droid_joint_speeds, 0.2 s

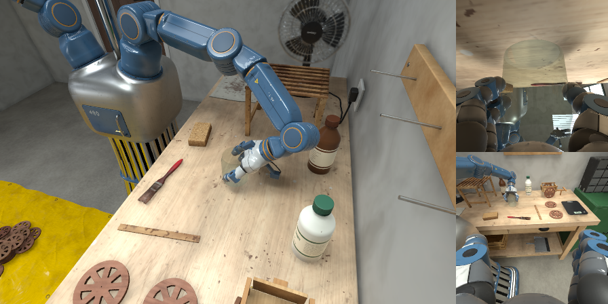R joints 16 24 1 110 52 69 -39, 440 -110 332, 5 93 -37, 100 -8 -6, 115, tips 0 -72 116, 15 70 117, -15 70 117. L joints 79 74 50 39 148 -104 -53, 282 563 56, -5 -74 -67, 100 -6 0, 71, tips 0 52 116, 15 -43 118, -16 -41 117. Torso joints 302. Camera 749 719 559, -69 -26 -68, -32 95 -4

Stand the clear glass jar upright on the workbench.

[0.00, 0.00, 0.00, 0.00, 0.00, 0.00, 0.00, 0.00, 0.000, 0.000, 0.000, 0.000, 0.000, 0.000, 0.000, 0.000, 0.000, 0.00, 0.00, 0.00, 0.00, 0.00, 0.00, 0.00, 0.23, 0.000, 0.110, 0.010, 0.008, -0.107, 0.016, -0.002, -0.121, 0.016, 0.000]
